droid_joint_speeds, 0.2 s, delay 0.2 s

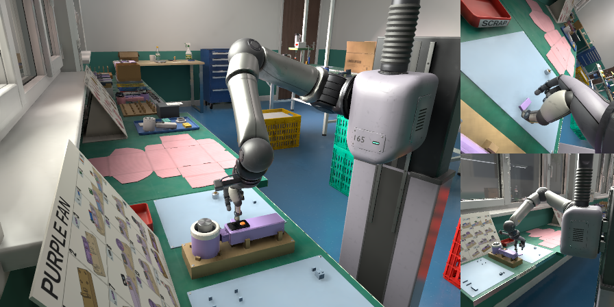R joints 118 23 41 104 105 85 -9, 436 -153 41, 1 3 -100, -29 -96 -3, 25, tips 12 14 104, 12 66 105, 5 37 56, -8 35 50. Torso joints 663. Base. Camera 878 379 448, -59 -73 -35, -78 63 1

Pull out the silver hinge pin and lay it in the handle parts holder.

[0.10, 0.54, 0.05, 0.20, -0.10, -0.44, -0.21, 0.67, 0.000, 0.000, 0.000, 0.000, 0.000, 0.000, 0.000, 0.000, 0.000, 0.000, 0.000, 0.000, 0.000, 0.000, 0.000, 0.00]
